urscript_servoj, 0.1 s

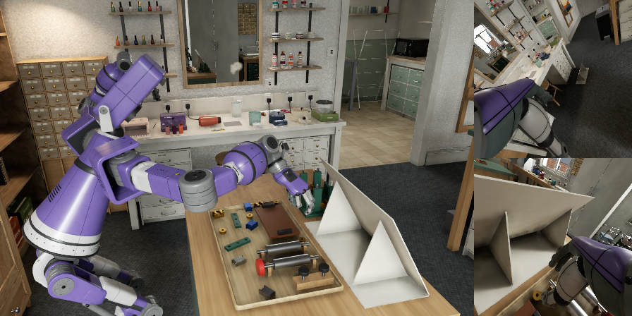R joints 131 79 -93 96 53 -96 104, 502 -544 1002, 21 -2 -98, 4 -100 3, 47, tips 15 17 124, 24 79 126, 6 79 125, -10 40 66. L joints 148 78 -64 112 85 -114 47, 402 380 1205, 0 0 -100, -94 -34 0, 96, tips 15 12 123, 21 -106 124, 4 -106 125, -13 -107 122. Torso joints 373. Base. Camera -241 -1242 1580, 54 76 -37, 81 -59 -2
servoj([2.2856, 1.3835, -1.6160, 1.6825, 0.9166, -1.6722, 1.8164]) # right
rq_move(130) # right
set_thumb([0.015, 0.017, 0.124]) # right
set_index([0.024, 0.079, 0.126]) # right
set_middle([0.006, 0.079, 0.125]) # right
set_ring([-0.010, 0.040, 0.066]) # right
servoj([2.5785, 1.3533, -1.1177, 1.9524, 1.4790, -1.9874, 0.8240]) # left
rq_move(0) # left
set_thumb([0.015, 0.012, 0.123]) # left
set_index([0.021, -0.106, 0.124]) # left
set_middle([0.004, -0.106, 0.125]) # left
set_ring([-0.013, -0.107, 0.122]) # left
set_torso([0.373])
set_base([0.000, 0.000, 0.0000])

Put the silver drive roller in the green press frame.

servoj([2.2758, 1.4802, -1.5921, 1.7162, 0.9472, -1.5022, 1.5569]) # right
rq_move(144) # right
set_thumb([0.015, 0.019, 0.124]) # right
set_index([0.024, 0.075, 0.126]) # right
set_middle([0.006, 0.075, 0.125]) # right
set_ring([-0.010, 0.041, 0.066]) # right
